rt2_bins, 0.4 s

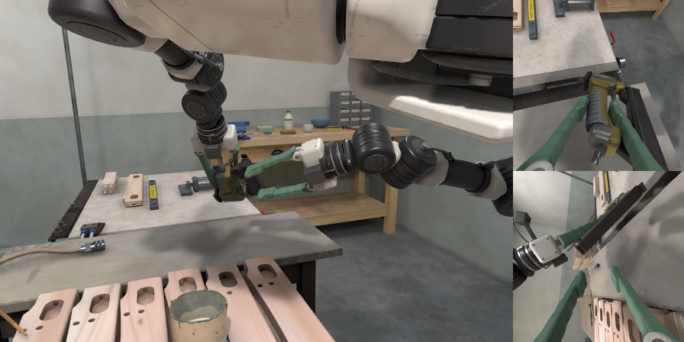R 598 238 155, 68 65 -33, 2 -47 -88, 46. L 757 257 135, 48 -32 -82, -52 -85 3, 39. Camera -81 570 350, 88 -42 -22, -44 -90 -3

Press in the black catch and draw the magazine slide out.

0 120 122 125 133 130 128 166 120 125 124 129 131 126 194
